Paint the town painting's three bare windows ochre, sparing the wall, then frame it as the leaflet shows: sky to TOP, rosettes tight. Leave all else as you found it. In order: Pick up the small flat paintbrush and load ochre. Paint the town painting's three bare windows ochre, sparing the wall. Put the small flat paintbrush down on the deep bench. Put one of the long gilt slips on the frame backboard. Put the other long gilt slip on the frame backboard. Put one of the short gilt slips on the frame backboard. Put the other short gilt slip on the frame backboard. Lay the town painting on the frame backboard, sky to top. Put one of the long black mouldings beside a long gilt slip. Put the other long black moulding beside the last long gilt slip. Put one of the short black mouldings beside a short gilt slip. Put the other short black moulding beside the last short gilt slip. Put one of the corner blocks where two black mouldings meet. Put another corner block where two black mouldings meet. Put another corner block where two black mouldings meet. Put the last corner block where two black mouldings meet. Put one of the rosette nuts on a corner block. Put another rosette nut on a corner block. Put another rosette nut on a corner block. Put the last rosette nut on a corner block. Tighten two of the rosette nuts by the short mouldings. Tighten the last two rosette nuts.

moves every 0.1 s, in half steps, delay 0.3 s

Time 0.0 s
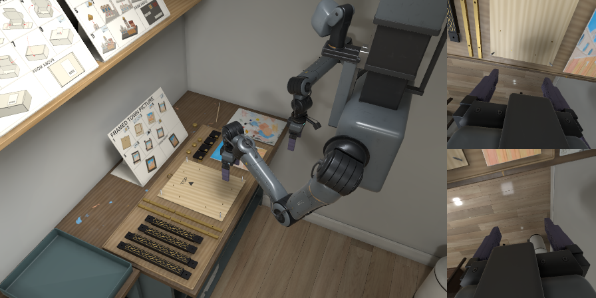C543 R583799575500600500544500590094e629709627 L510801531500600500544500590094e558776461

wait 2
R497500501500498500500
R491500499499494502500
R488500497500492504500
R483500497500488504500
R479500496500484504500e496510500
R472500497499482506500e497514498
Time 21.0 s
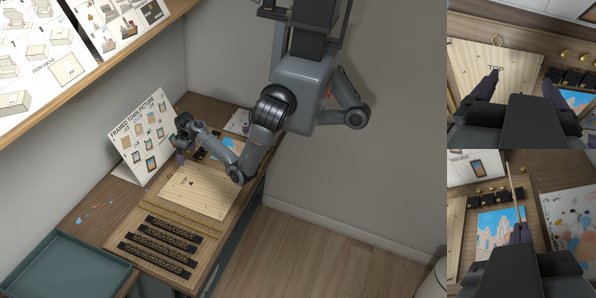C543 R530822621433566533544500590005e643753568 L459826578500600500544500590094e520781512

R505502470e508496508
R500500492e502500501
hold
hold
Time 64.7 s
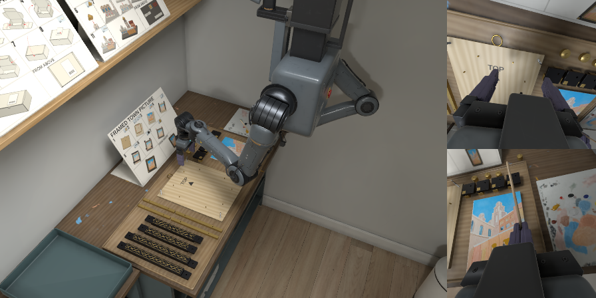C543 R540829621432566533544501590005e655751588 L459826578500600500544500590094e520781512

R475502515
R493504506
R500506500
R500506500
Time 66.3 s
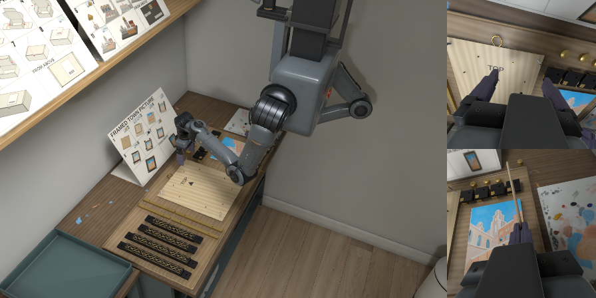C543 R533829625432565533544501590005e651756590 L459826578500600500544500590094e520781512

R514504492
R514504492
R513504493
R513504493
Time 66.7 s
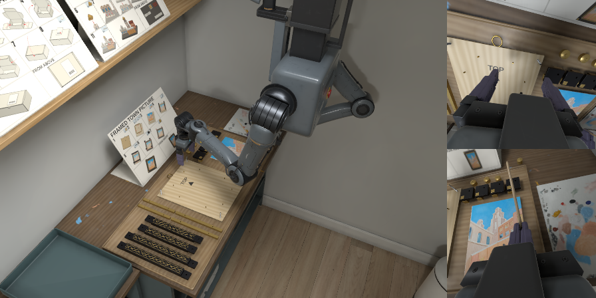C543 R536829623432565533544501590005e653754589 L459826578500600500544500590094e520781512

R514504492
R514504492
R514502492
R513502493
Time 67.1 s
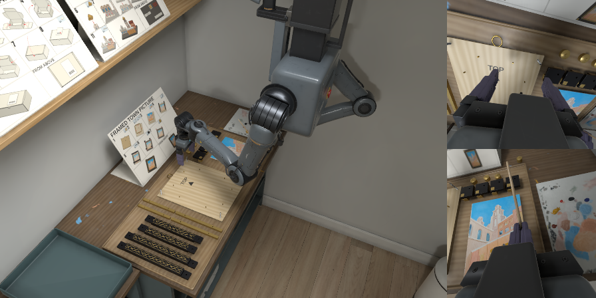C543 R538829622432565533544501590005e654753589 L459826578500600500544500590094e520781512

R513504493
R513502493
R513502493
R513504493
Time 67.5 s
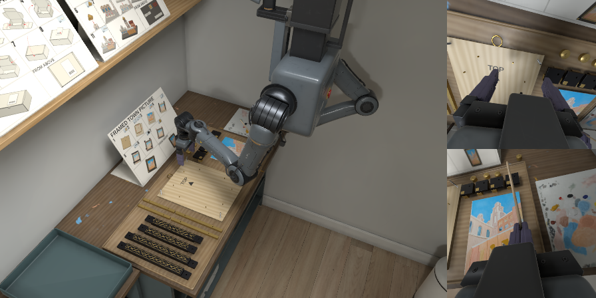C543 R540829621432566533544501590005e655751588 L459826578500600500544500590094e520781512

hold
hold
hold
R503490497498500494500
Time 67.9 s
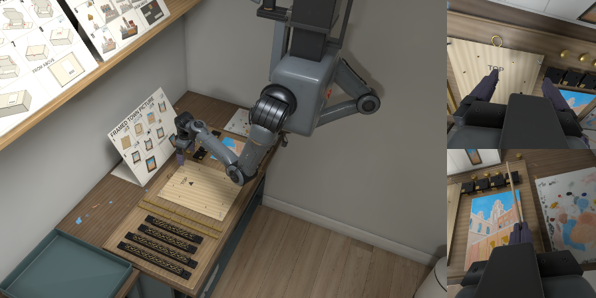C543 R542829620432566533544501590005e657749588 L459826578500600500544500590094e520781512

R505478497495500487500
R504478499491500480500
R504486501487502474500
R504490499485502473500
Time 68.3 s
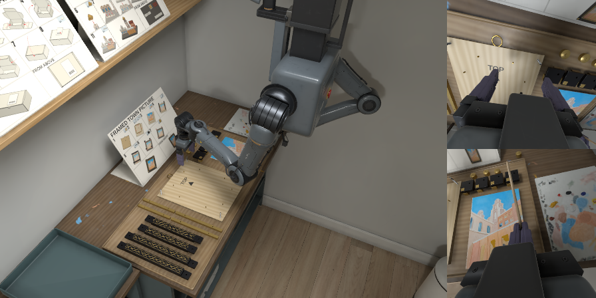C543 R543828620434568532544500590005e657748588 L459826578500600500544500590094e520781512

R505492497487500474500
R504494499492500484500
hold
hold
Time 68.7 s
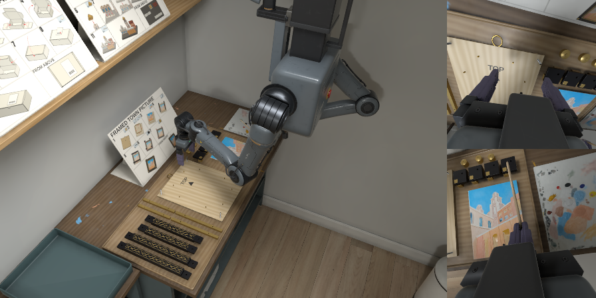C543 R544825620451584524544500590005e654751585 L459826578500600500544500590094e520781512

hold
R486504518502490491500
R472508536504480482500
R465508548502476477500
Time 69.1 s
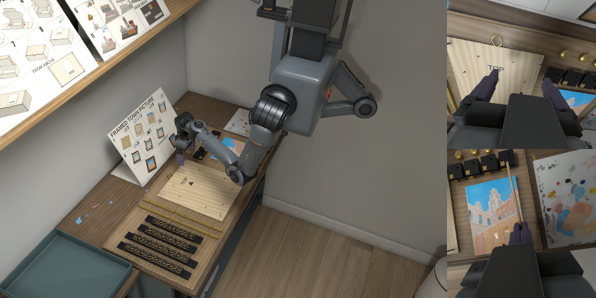C543 R545824619453585523545501589005e653752585 L459826578500600500544500590094e520781512

R466508550502474475500
R468508550502472475500
R468508552500472477500
R468508550498472478500
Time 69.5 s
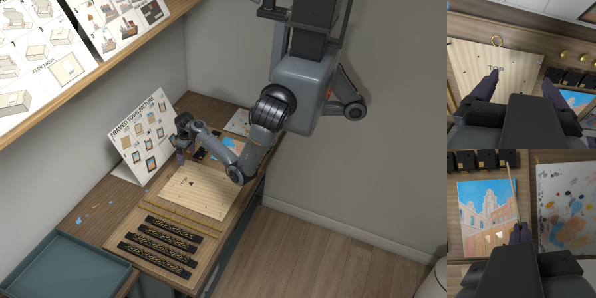C543 R538826629464592518528493596005e644764595 L459826578500600500544500590094e520781512

R467510546496472476500
R466508550496472478500
R468506552496470478500
R470506551496470478500
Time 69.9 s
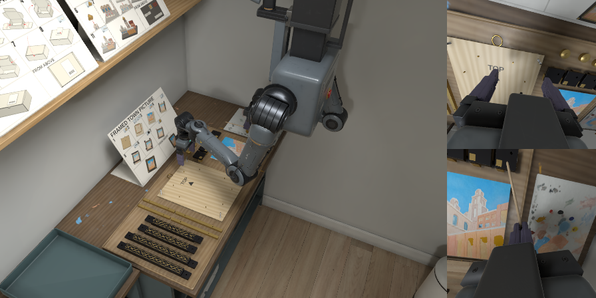C543 R531828638476596511507490599005e627774589 L459826578500600500544500590094e520781512

R468506552494472479500
R468506552493472481500
R470506549494470485500
R473506546498466492500
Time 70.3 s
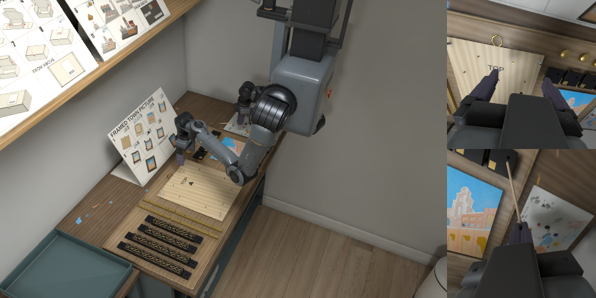C543 R524830650490599504483494598005e603782592 L459826578500600500544500590094e520781512

R474504544501464498500
R476504542500464500500
R474506542500466500500
R472506543500464500500
